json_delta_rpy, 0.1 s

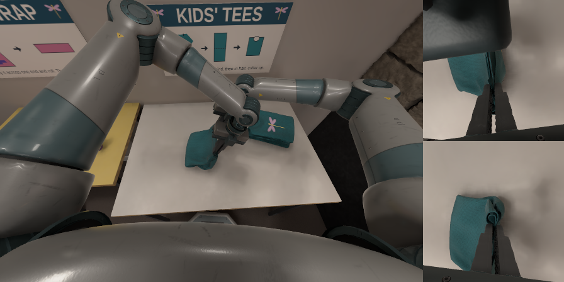R 564 -1 112, 0 34 -94, 1 -94 -34, 5. L 444 -2 112, -1 34 -94, 1 -94 -34, 6. Base. Head 3 56. Camera 128 2 664, 55 3 -83, 5 -100 0

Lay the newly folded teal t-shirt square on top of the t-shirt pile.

{"right": {"position": {"x": -0.1, "y": -7.9, "z": -8.3}, "rotation": {"roll": 0.2, "pitch": 0.0, "yaw": 0.0}, "grip": 0.03}, "left": {"position": {"x": 0.0, "y": -8.1, "z": -8.9}, "rotation": {"roll": 0.4, "pitch": 0.0, "yaw": 0.0}}}
